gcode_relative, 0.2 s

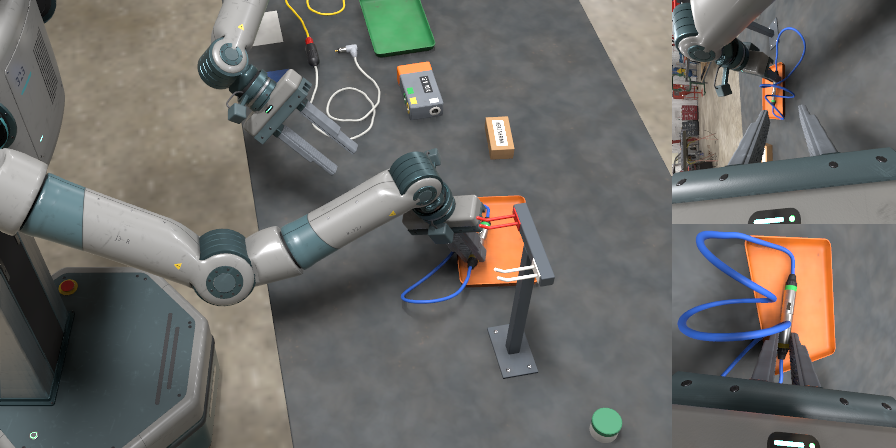R 860 -130 31, 42 11 -90, 89 -25 38, 18. L 625 -20 170, 75 -30 -58, -64 -16 -75, 47. Camera 690 -1179 1429, -4 62 -78, 100 2 -4

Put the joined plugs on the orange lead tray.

T1 G91 G1 X0.0 Y0.0 Z0.0 A0.0 B0.0 C0.0 S0.0
T2 G91 G1 X-0.6 Y-1.1 Z-1.0
